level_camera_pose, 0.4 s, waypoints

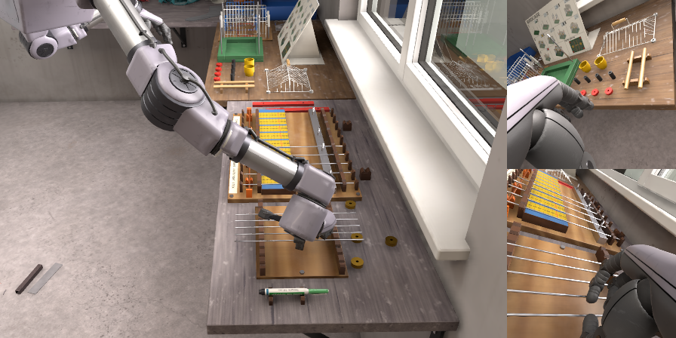R 106 724 843, -7 97 23, 48 -17 86, 4, tips 15 33 108, 22 60 110, 5 43 74, -11 40 66, -27 37 59. L -371 553 1751, 0 100 0, -76 0 -65, 96, tips 15 12 123, 26 -105 124, 5 -106 125, -16 -106 122, -40 -102 103. Base. Camera 743, -1 53 85, 100 1 0
R527681461493597523548483586004t500500500i500500500m500500500r500500500l500500500 L407638688500600500424500435096t500500500i500500500m500500500r500500500l500500500 B500500500

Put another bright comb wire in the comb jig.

R527683461493597522548484586003i500499500l500500499
